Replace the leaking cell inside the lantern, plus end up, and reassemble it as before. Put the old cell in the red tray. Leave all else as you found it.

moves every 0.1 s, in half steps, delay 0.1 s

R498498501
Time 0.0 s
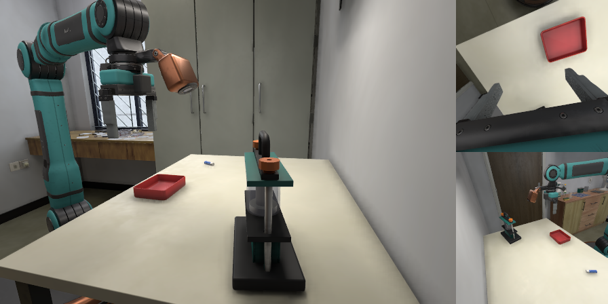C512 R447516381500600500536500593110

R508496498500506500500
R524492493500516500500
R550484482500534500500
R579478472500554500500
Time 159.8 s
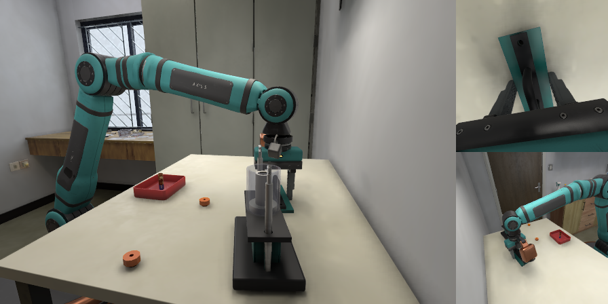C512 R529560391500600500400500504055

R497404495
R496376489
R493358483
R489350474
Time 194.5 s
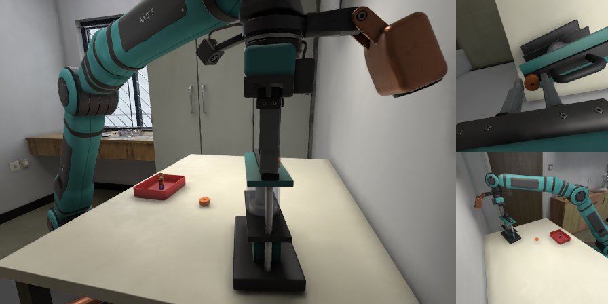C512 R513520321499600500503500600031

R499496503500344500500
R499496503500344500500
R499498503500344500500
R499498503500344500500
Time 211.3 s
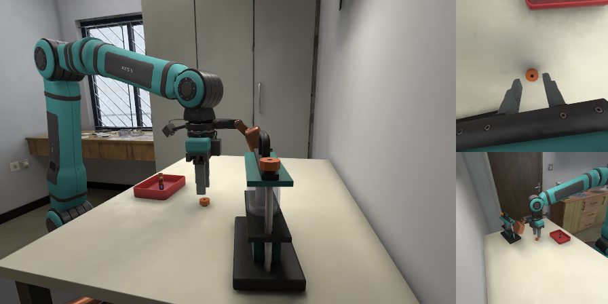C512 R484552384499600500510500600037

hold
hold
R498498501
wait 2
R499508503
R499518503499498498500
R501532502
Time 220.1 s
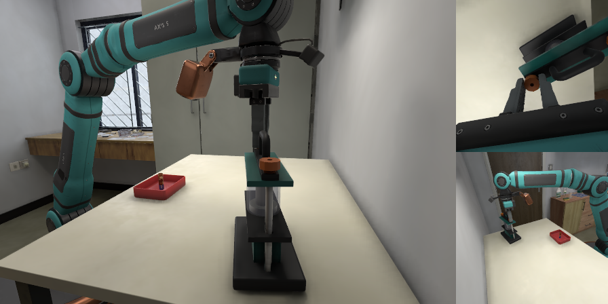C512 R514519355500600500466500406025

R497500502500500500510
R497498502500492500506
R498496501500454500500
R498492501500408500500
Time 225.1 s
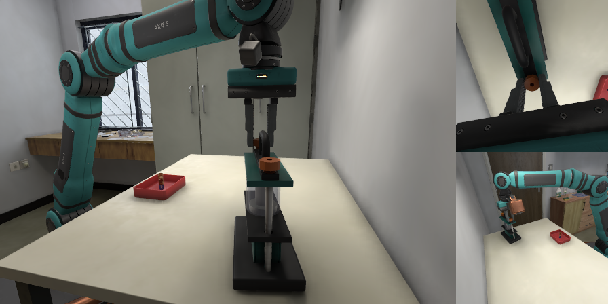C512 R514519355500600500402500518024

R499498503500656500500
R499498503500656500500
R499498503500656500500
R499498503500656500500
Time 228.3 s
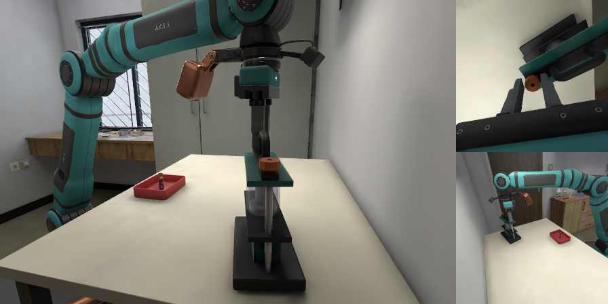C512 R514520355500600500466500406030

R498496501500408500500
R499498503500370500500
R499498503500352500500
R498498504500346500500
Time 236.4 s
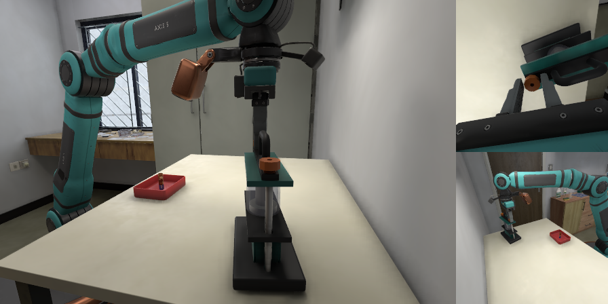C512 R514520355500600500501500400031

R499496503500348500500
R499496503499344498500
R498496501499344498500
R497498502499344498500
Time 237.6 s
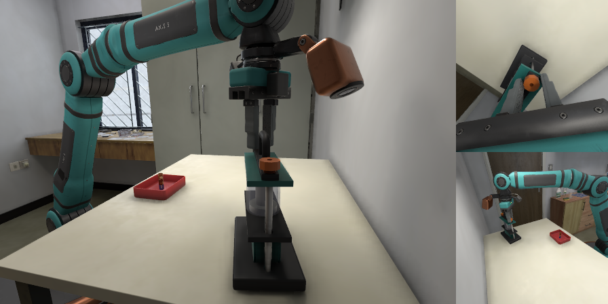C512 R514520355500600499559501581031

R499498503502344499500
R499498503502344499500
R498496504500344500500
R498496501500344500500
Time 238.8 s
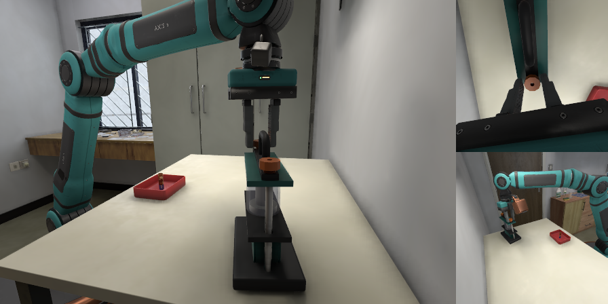C512 R514520355500600500402500480031

R499498503500390500500
hold
hold
R499496503498492501500
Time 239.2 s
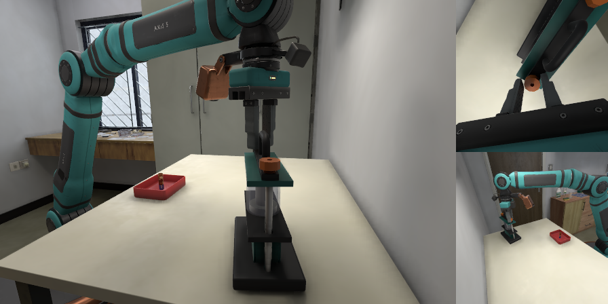C512 R514520355500600500429500430031

hold
hold
R497498502500500500485
hold
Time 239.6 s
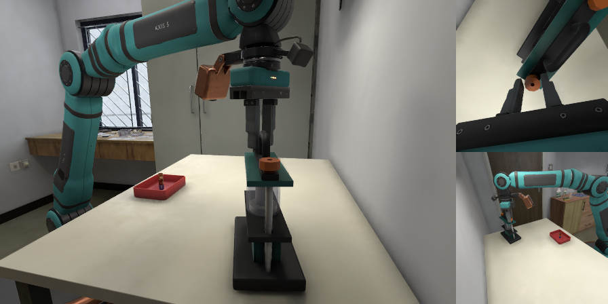C512 R514520355500600500430500429027

hold
hold
R499498503500508500500
R499498503500546500500
R499498503500592500490
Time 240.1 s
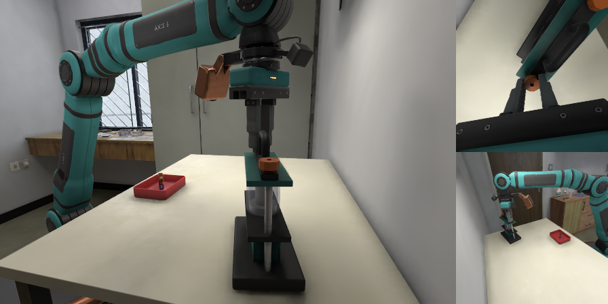C512 R514520355500600500428500430024

R499498503500628500500
R499498503500646500500
R499498503500652500500
R499498503499654498500
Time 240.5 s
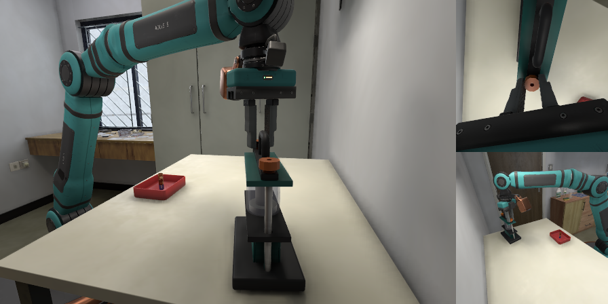C512 R514520355500600500401500487024

R499498503499656498500
R499498503499656498500
R499498503499656498500
R499498503499656498500
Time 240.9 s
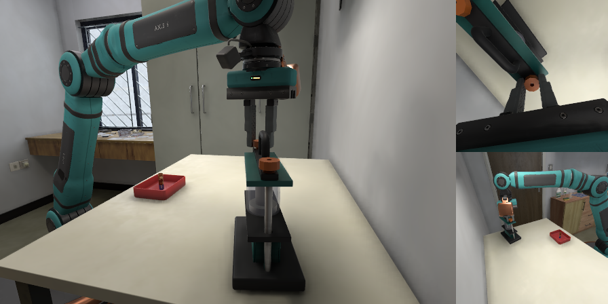C512 R514520355500600500418500557024

R499498503499656498500
R499498503499656498500
R499498503497656499500
R501498502497656499500
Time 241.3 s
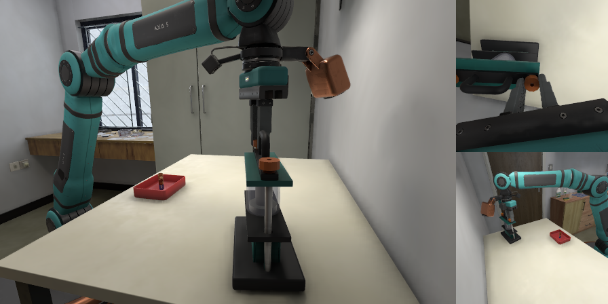C512 R514520355500600501497499600024

R501498502498656501500
R501498502498656501500
R501498502498656501500
R500498500498656501500
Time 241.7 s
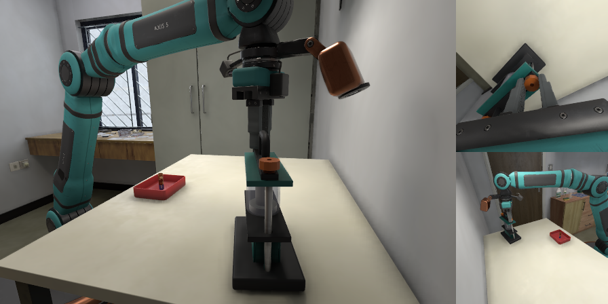C512 R514520355500600501572500569024

R498498501498656501500
R498498501498656501500
R498498501498656501500
R498498501498656501500
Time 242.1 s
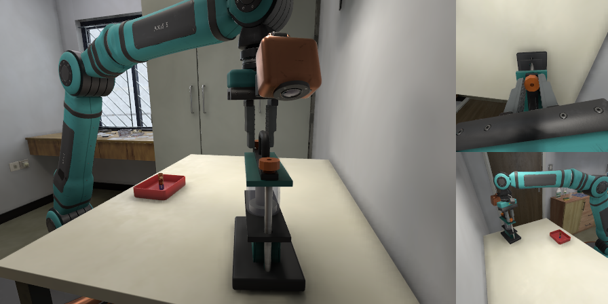C512 R514520355500600501600500492024

R498498501498654501500
R498498501498654501500
R498498501500656500500
R498498501500656500500
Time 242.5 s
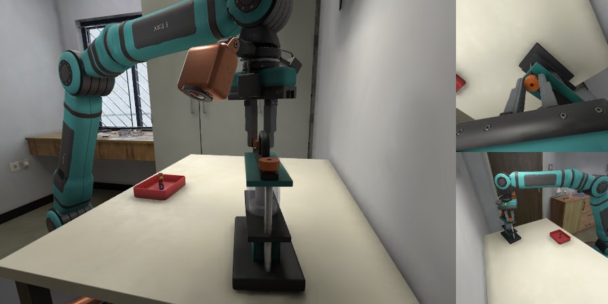C512 R514520355500600500562500421024

R498498501500656500500
R498498501500648500500
R498498501500610500500
hold
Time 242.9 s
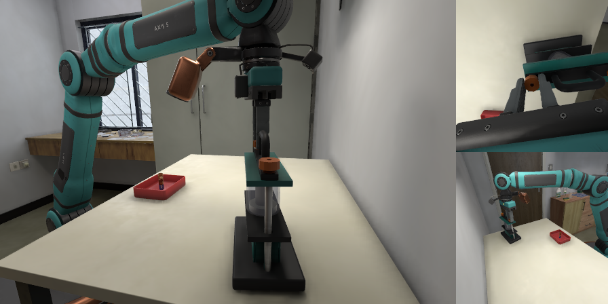C512 R514520355500600499485499401024

hold
hold
hold
hold
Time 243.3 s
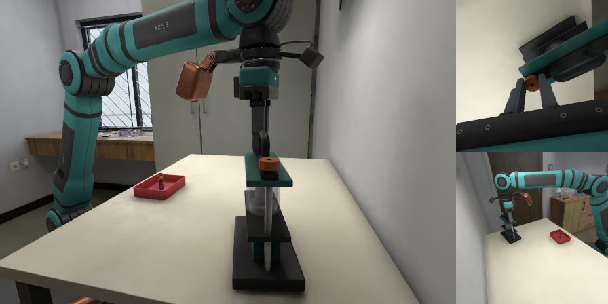C512 R514520355500600499467499406024

R499498503501500502510
R499498503501500502507
R499498503500494500500
R498496504500458500500
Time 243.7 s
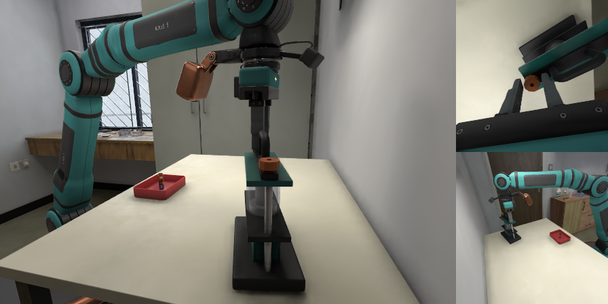C512 R514520355500600500467499406031

R497496502500414500500
R498496501500380500500
R498498501500362500500
R499498503500356500500
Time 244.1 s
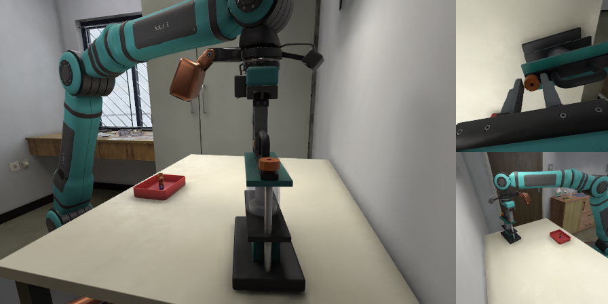C512 R514520355500600500509500400031

R499498503500354500500
R499496503500354500500
R499496503500354500500
R497496502500354500500
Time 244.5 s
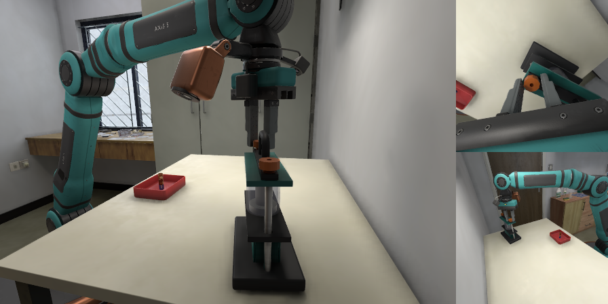C512 R514520355500600500576500435031

R497498502500354500500
R497498502499354498500
R499498503499354498500
R499496503499354498500
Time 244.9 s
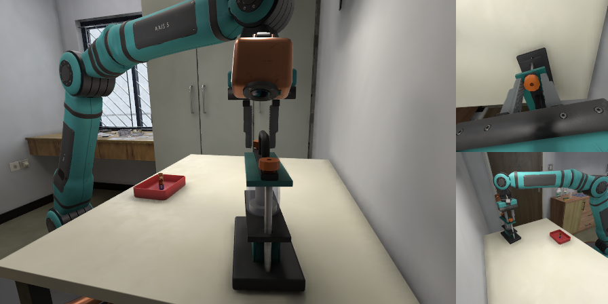C512 R514520355500600500600500508031

R499496503500354500500
R499496503500354500500
R498498501500354500500
R498498501500354500500
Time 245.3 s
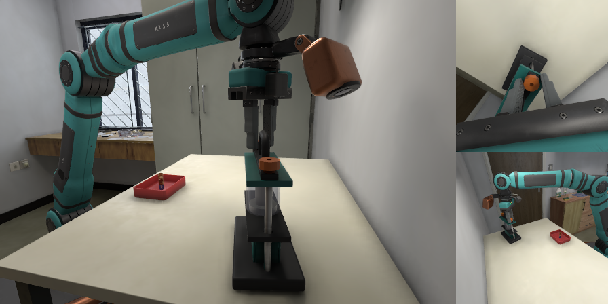C512 R514520355500600500565500576031

R498498501500354500500
R498496501500354500500
R499496503502354499500
R499496503502354499500
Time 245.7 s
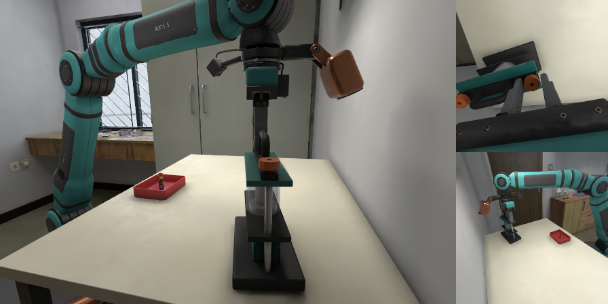C512 R514520355500600499492501600031

R499498503500354500500
R498498501500352500500
R497498502500352500500
R497496502501354502500
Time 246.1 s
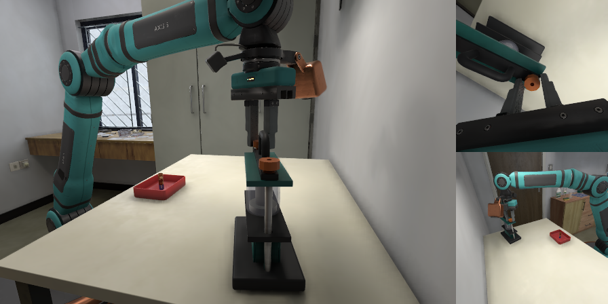C512 R514520355500600499424501565031

R499496503501354502500
R499496503501354502500
R499498503500360500500
R498498501500398500500
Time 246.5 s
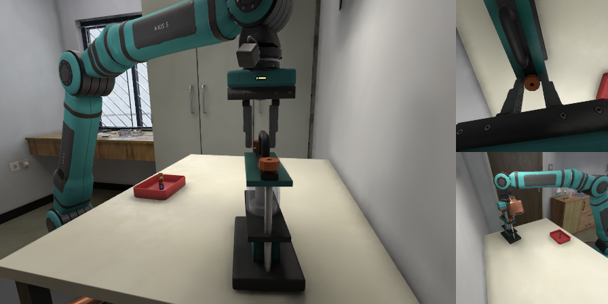C512 R514520355500600500400500492031

R498498501500440500500
hold
hold
hold
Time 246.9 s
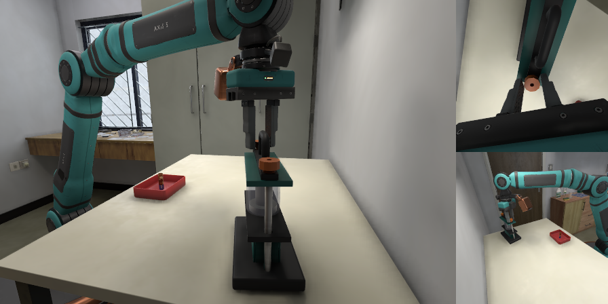C512 R514520355500600500409500458031

hold
R499496503500500500486
hold
hold
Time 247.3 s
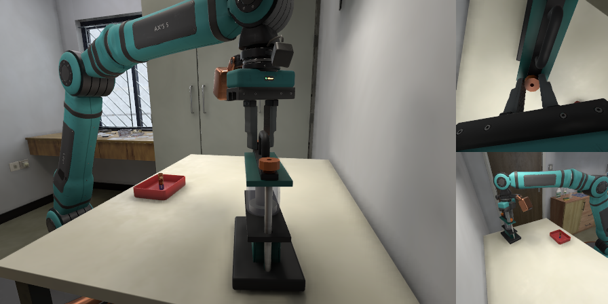C512 R514520355500600500410500457024

hold
R499496503500508500500
R499498503500542500490
R499498503500582500500
R499498503499616498500
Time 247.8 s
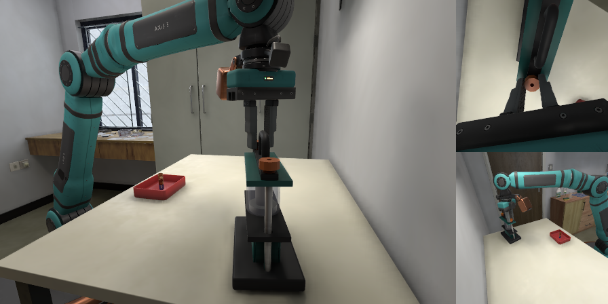C512 R514520355500600500404500473023

R499498503499632498500
R499498503499636498500
R499498503500638500500
R499498503500638500500
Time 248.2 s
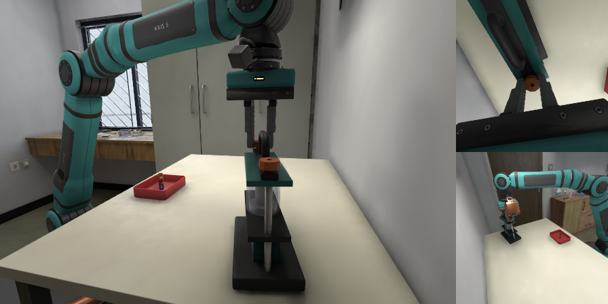C512 R514520355500600500410500543023

R499498503498640501500
R499498503498640501500
R499500503498640501500
R499500503500640500500
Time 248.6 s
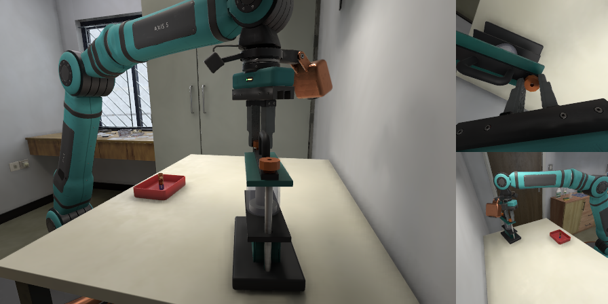C512 R514520355500600500463500593023

R499502503500640500500
R501502502500640500500
R501504502500640500500
R501504502500638500500
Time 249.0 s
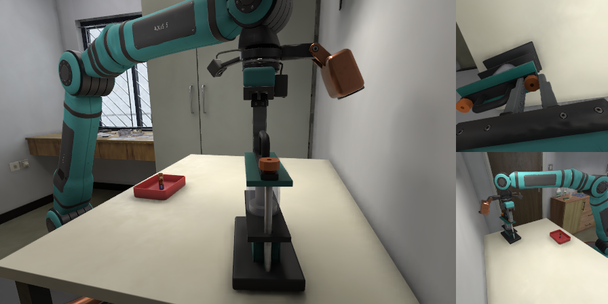C512 R514520355500600500536500593023

R501506502500638500500
R501506502500640500500
R501506502500636500500
R500506500500618500500
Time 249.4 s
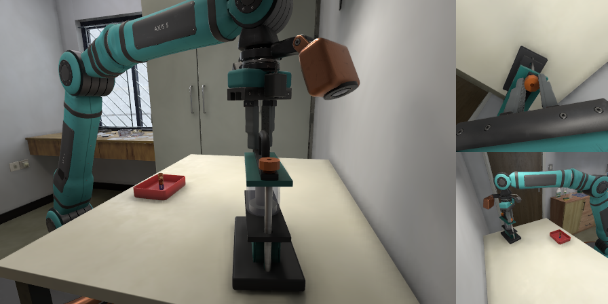C512 R514520355500600500590500544023

R500506500500596500500
R500506500500578500500
R500506500500570500500
R498506501500568500500
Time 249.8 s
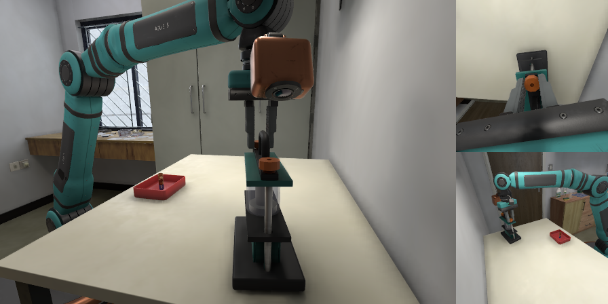C512 R514520355500600500600500497023

R498506501500566500500
R498506501500554500500
R498498501500490500500
hold
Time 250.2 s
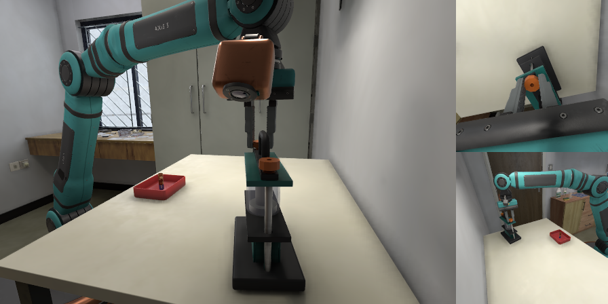C512 R514520355500600500596500471023

hold
hold
hold
R498498501500496500510
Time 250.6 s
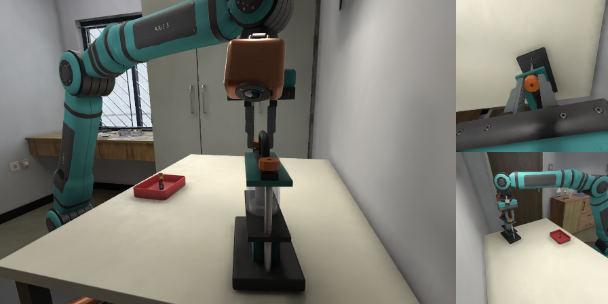C512 R514520355500600500599500483023

R498498501500498500507
hold
hold
R498492504
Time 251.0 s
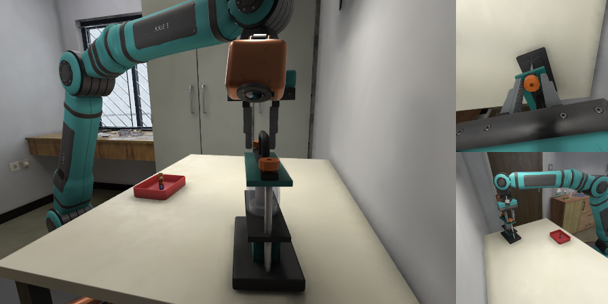C512 R514520355500600500599500484030

R499480503
R498462504
R494436506
R484418509
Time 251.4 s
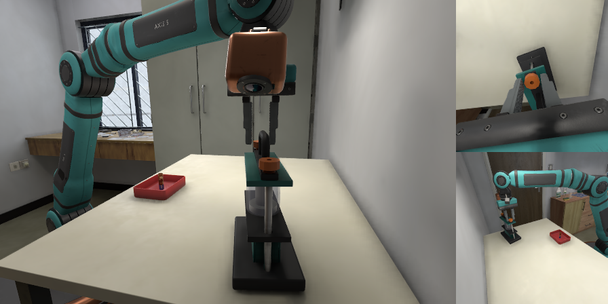C512 R514516355500600500599500484030

R462414522
R441420534
R423434547
R418446550
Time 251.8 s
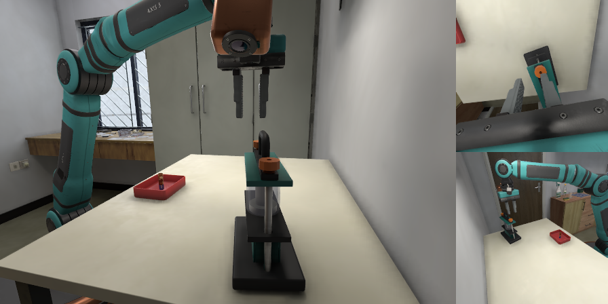C512 R507504359500600500599500484030

R429462544
R445474532
R466484520
hold
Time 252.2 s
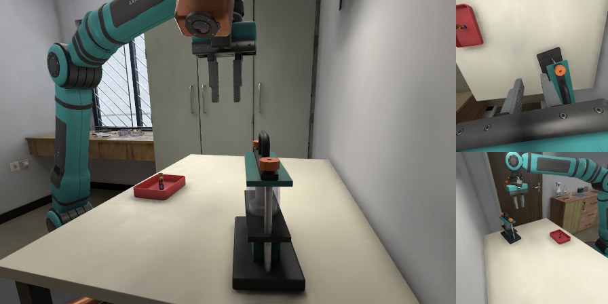C512 R498499365500600500599500484030

hold
hold
hold
hold
